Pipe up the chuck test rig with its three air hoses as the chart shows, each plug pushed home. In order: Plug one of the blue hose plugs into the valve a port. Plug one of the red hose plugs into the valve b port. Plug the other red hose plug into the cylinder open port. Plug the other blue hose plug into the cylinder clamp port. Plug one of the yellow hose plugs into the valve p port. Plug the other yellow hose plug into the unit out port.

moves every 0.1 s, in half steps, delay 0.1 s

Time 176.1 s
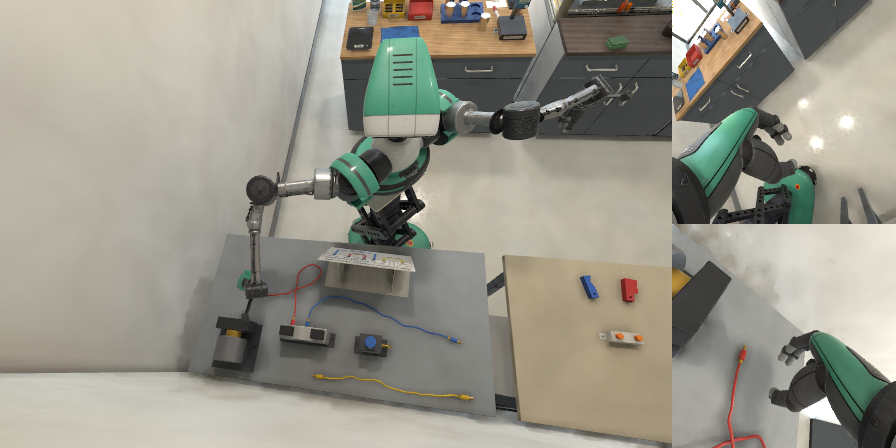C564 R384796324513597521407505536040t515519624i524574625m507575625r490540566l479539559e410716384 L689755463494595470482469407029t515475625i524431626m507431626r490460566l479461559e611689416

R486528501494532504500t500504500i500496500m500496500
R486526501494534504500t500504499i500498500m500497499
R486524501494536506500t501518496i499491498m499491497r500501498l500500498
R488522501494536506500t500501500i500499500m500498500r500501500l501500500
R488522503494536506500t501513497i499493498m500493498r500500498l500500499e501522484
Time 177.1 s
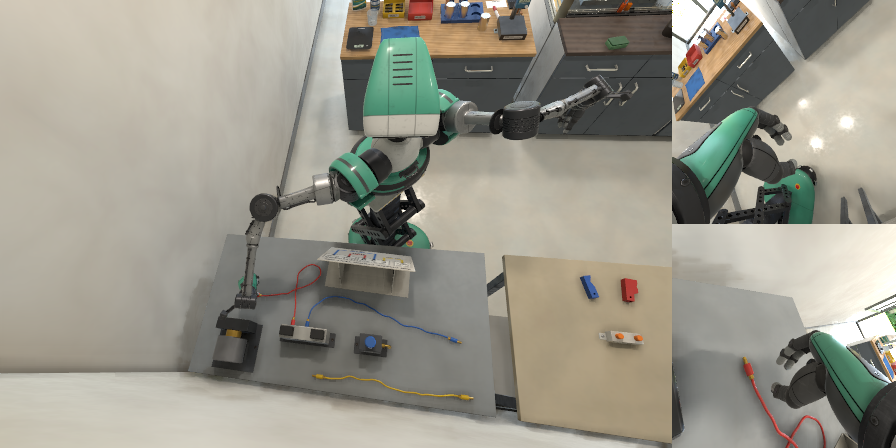C564 R377809324510599504446502584028t515526624i524568625m506569625r490541566l479539560e411725374 L689755463494595470482469407029t515475625i524431626m507431626r490460566l479461559e612689417

R490522500498534508500
R488522501498536508500
R488524501498536508500
R488526499498532508500
R488526499500530506500
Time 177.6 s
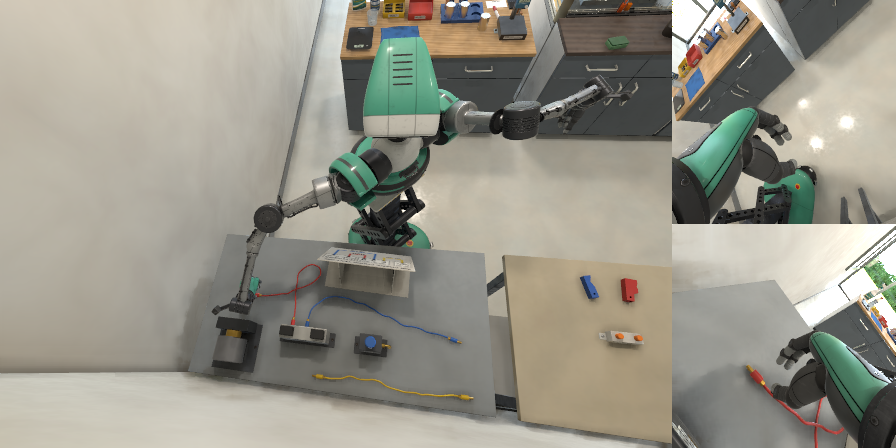C564 R374816324503600500476500597029t514525624i524568625m506569625r490540566l479539560e414729366 L689755463494595470482469407029t515475625i524431626m507431626r490460566l479461559e612689417

R490522500500524504500
R490516498500518504500
R492510498
R496502498500502502500
hold
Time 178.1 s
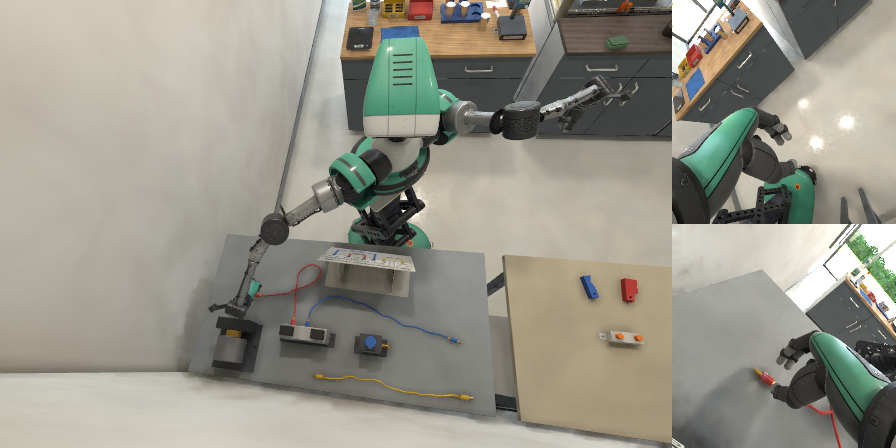C564 R372820323500600500492500600029t514525624i524568625m506569625r490540566l479539560e418733358 L689755463494595470482469407029t515475625i524431626m507431626r490460566l479461559e612689417

hold
hold
hold
L489494474496506502500e484476507
L480486449490512504500e467452514
L471480427484520507500e457436526
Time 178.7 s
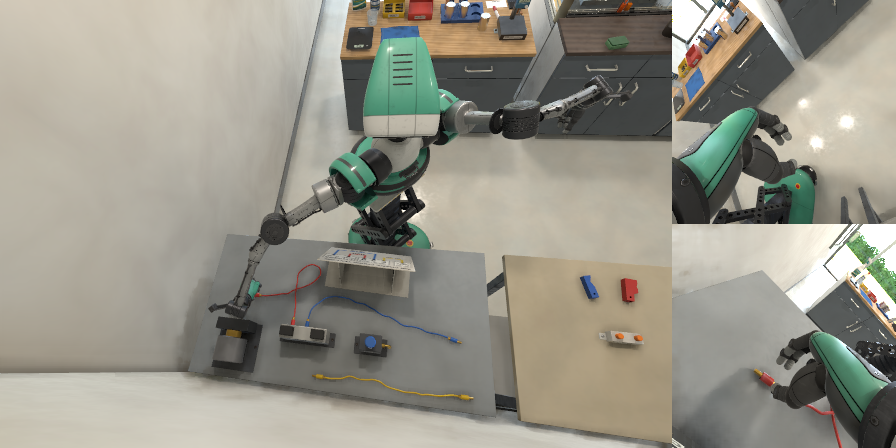C564 R372820323500600501492499600029t514525624i524568625m506569625r490540566l479539560e418733358 L688755461493595469481468407029t515475625i524431626m507431626r490460566l479461559e610687417

L466478417482526509500e458432538
L466480413480528511500e464434550
L470482417481530513500e474444555
L472482419481530513500e484462543
L472484419481530515500e489480525
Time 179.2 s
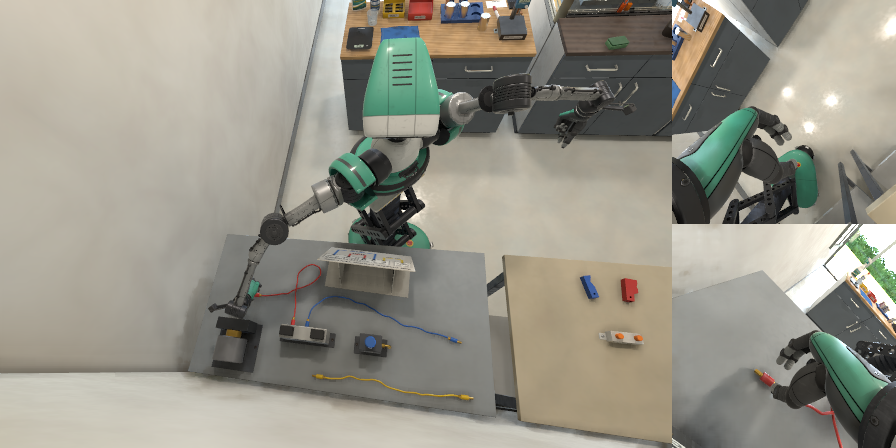C564 R371820323500600501492499600029t514525624i524568625m506569625r490540566l479539560e418733358 L679750440478588458465453419029t515475625i524431626m507431626r490460566l479461559e600671427

L470484419481530515500e497490514
L470484419481530517500e500500502
L470482417483530517500e504504496
L470484415485530517500
L468484411485530519500
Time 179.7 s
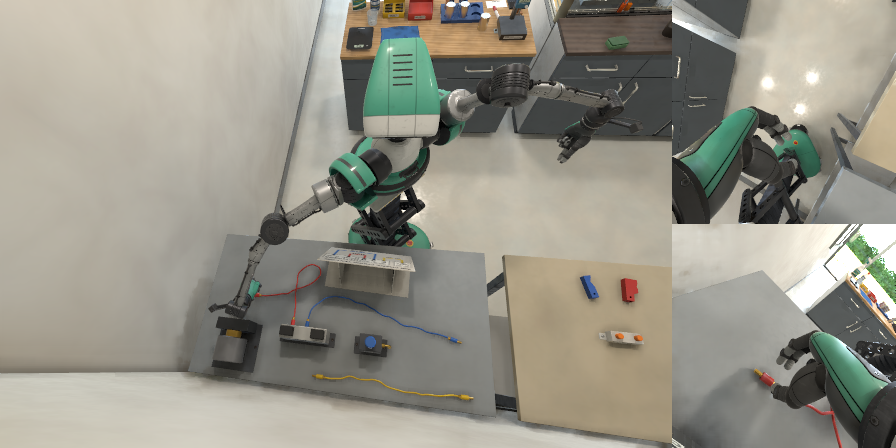C564 R372820323500600501492499600029t514525624i524568625m506569625r490540566l479539560e418733358 L670745418454576454453435440029t515475625i524431626m507431626r490460566l479461559e599669430

L466484409485530519500
L464482406485528519500
L462482404487526519500
L459480402489526517500e513520485
L460480404491524514500
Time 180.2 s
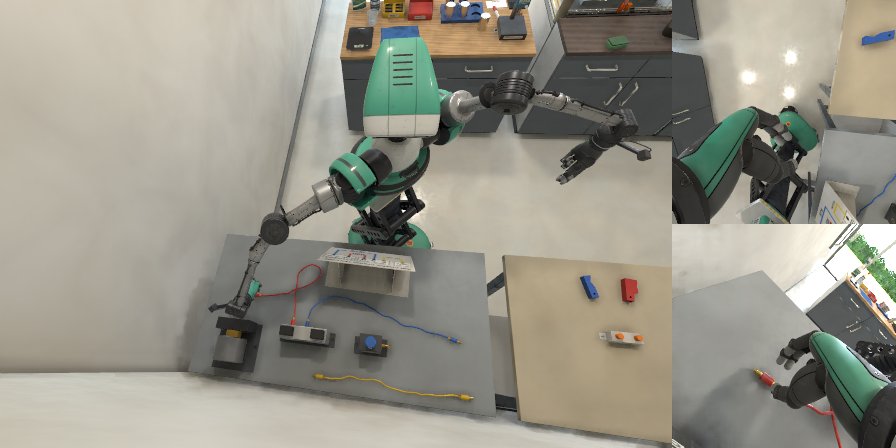C564 R372820323500600501492499600029t514525624i524568625m506569625r490540566l479539560e418733358 L660741394431561461452421461029t515475625i524431626m507431626r490460566l479461559e601672425

L460480412493518514500
L462482420493514512500
L469486435494512508500
L476488453496508506500
L485492475
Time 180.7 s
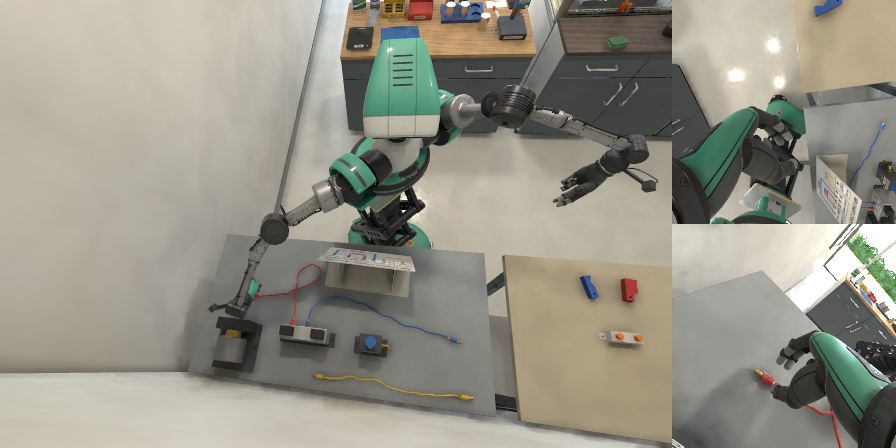C564 R372820323500600501492499600029t514525624i524568625m506569625r490540566l479539560e418734358 L649736372419551471455414474029t515475625i524431626m507431626r490460566l479461559e602679419

hold
hold
hold
hold
hold
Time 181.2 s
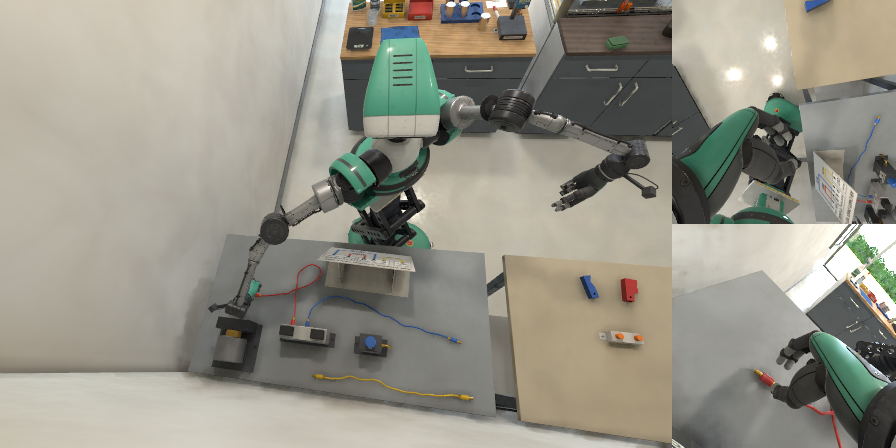C564 R372820323500600501492499600029t514525624i524568625m506569625r490540566l479539560e418734358 L647735369418550472456413476029t515475625i524431626m507431626r490460566l479461559e602680417

R502508502500504500500
R502512502498508500500
R496508498498510502500e504524500
R496508498498510500500e501546512
R502520500500510500500e507566516
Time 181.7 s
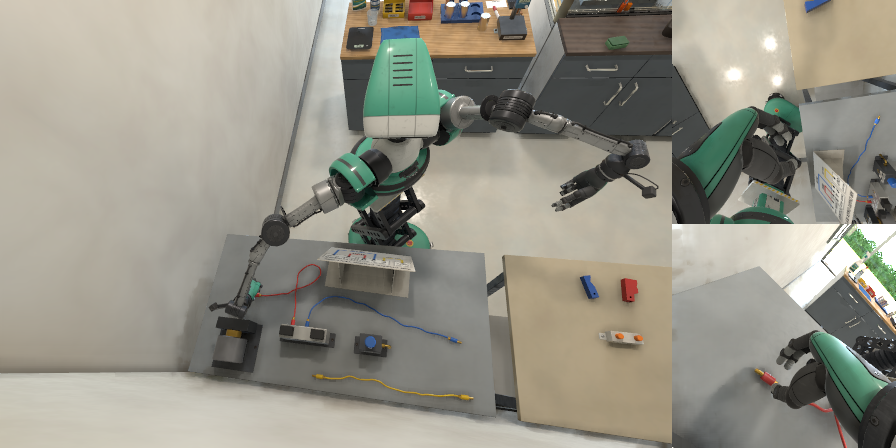C564 R371822323499600500497500600029t514525624i524568625m506569625r490540566l479539560e418736358 L647735369418550472456413476029t515475625i524431626m507431626r490460566l479461559e602679417

R504534502500508500500e516576509
R506540500500506500500e526570495
R504538500e529552485
R502534498e529536479
R502524498e525524479
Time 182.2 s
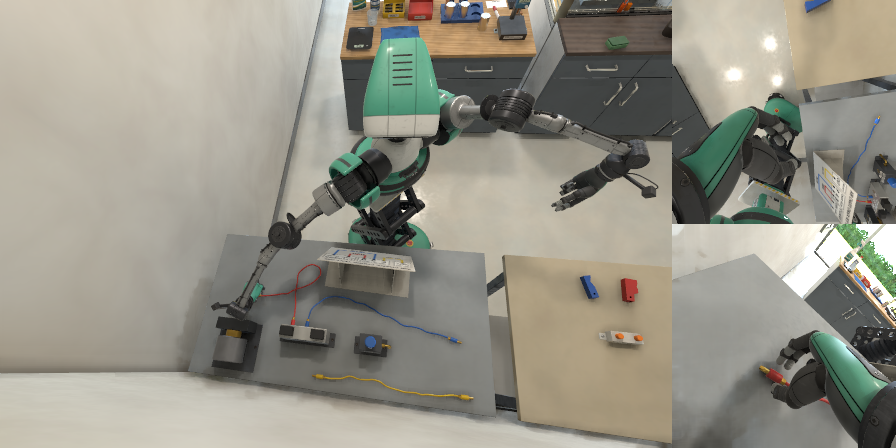C564 R372829324500600500503500600029t514525624i524568625m506569625r490540566l479539560e423753358 L647735369418550472456413476029t515475625i524431626m507431626r490460566l479461559e602679417

R502518500e519518481
R500510500e511506487
R500508500e504504494
Rt501499500e500504498
hold
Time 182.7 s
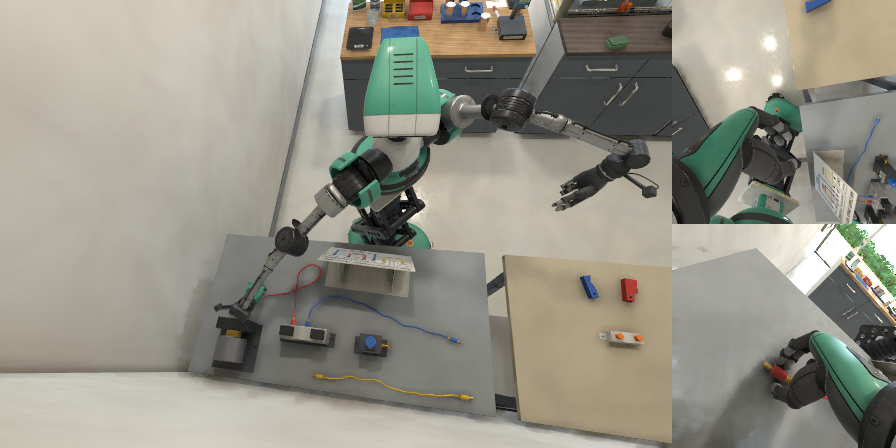C564 R372833323499600500503500600029t515525624i524568625m506569625r490540566l479539560e427756354 L648735369418549471456413476029t515475625i524431626m507431626r490460566l479461559e602679417

hold
R498504500t501501500i500499500m500499500
R498502500t500504500i500496500m500496500
hold
R498502500i500496500m500496500
